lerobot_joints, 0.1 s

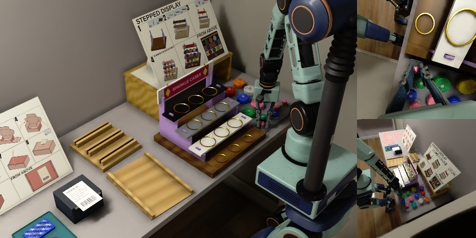R joints 26 27 -7 132 9 21 17, 323 -189 33, 0 0 -100, 84 54 0, 20. Torso joints 346. Base. Camera -510 1113 1206, 56 -56 -61, -71 -70 -1
{"j1.pos": 26.2, "j2.pos": 26.8, "j3.pos": -7.3, "j4.pos": 132.5, "j5.pos": 8.7, "j6.pos": 21.1, "j7.pos": 16.5, "grip.pos": 14, "t1.pos": 346.1, "forward.pos": 0.0, "left.pos": 0.0, "turn_left.pos": 0.0}

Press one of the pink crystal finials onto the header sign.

{"j1.pos": 25.4, "j2.pos": 24.5, "j3.pos": -8.1, "j4.pos": 132.5, "j5.pos": 8.1, "j6.pos": 23.3, "j7.pos": 17.1, "grip.pos": 7, "t1.pos": 346.1, "forward.pos": 0.0, "left.pos": 0.0, "turn_left.pos": 0.0}
